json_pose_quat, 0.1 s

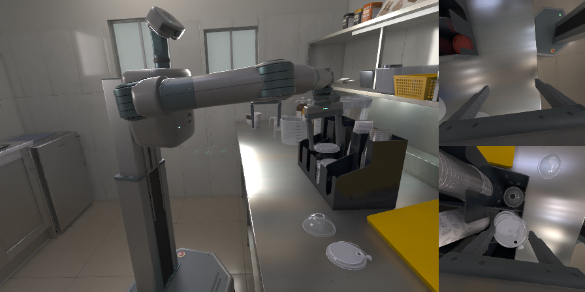R 682 92 191, 12 3 -99, -96 -24 -12, 93. L 417 421 197, 0 0 -100, -97 -24 0, 128. Base. Camera 543 -890 494, -28 91 -30, 96 27 -6
{"right": {"position": [0.682, 0.092, 0.191], "rotation": [0.046, -0.787, 0.615, -0.038], "gripper": 0.093}, "left": {"position": [0.417, 0.421, 0.197], "rotation": [0.001, -0.789, 0.615, 0.002], "gripper": 0.128}, "base": [0.000, 0.000, 0.000]}

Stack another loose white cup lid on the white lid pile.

{"right": {"position": [0.695, 0.094, 0.191], "rotation": [0.050, -0.786, 0.615, -0.041], "gripper": 0.091}}
